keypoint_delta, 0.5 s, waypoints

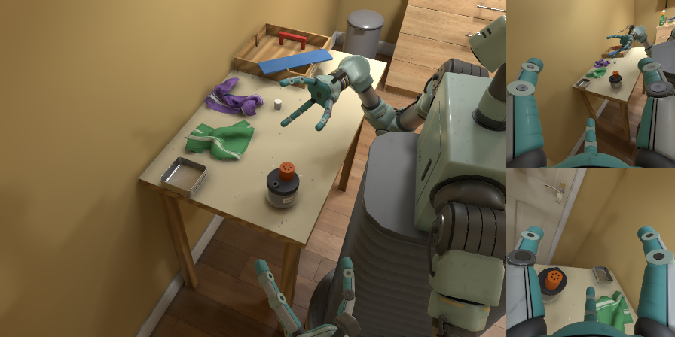R 103 691 812, -74 7 -67, -67 1 74, 142, tips 0 -82 147, 71 41 147, -71 41 147. L 60 590 283, -21 7 97, 95 -21 22, 142, tips 0 82 147, 71 -41 147, -71 -41 147. Base. Camera 961, -1 75 66, 100 1 0

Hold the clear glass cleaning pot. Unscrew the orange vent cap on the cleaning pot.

R497499495501501500500501500 L497502495499499501499501501 B500500500
